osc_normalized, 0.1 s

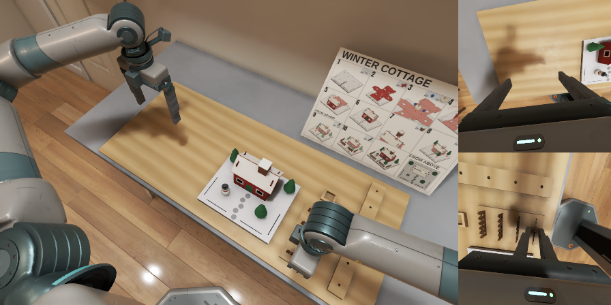R 427 -57 40, 0 0 -100, -99 -15 0, 22. L 458 488 178, 0 0 -100, 15 -99 0, 128. Base. Camera 212 -34 759, 39 38 -84, 67 -74 -2

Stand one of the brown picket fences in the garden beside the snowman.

[0.000, 0.000, 0.000, 0.000, 0.000, 0.000, 0.99, 0.000, 0.000, 0.000, 0.000, 0.000, 0.000, -1.00, 0.000, 0.000, 0.000]
